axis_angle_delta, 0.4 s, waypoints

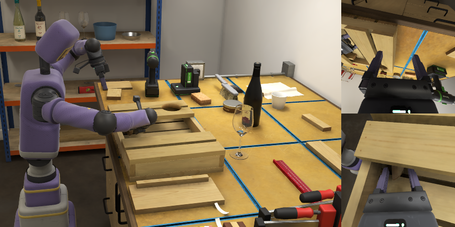R 377 -46 49, -26 76 -59, 95 32 0, 43. L 287 150 172, 24 -14 -96, 0 99 -14, 68. Camera 113 -1642 803, 24 89 -39, 97 -24 4

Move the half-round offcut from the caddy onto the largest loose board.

right position: -0.5 1.6 -1.2; rotation: 0.91 0.41 -0.02 0.7
left position: 0.0 0.0 0.0
